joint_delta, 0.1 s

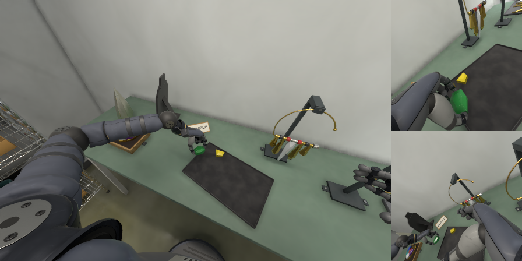R joints -33 45 65 142 -72 64 -115, 334 -280 355, 20 94 -28, 95 -26 -16, 96, tips 15 -12 123, 21 106 124, 4 106 125, -13 107 122, -28 104 102. L joints 62 54 -75 106 81 -47 14, 508 134 104, -19 -23 -96, -78 62 0, 30, tips 15 -16 124, 15 -78 126, 7 -44 66, -10 -42 59, -22 -41 53. Torso joints 834. Base. Camera 128 25 619, 68 22 -70, 31 -95 0

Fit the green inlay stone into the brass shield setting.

R500500500499500500499500t500500500 L477582517546409523660485t501494499i501506499m500500500r500500500l500500500
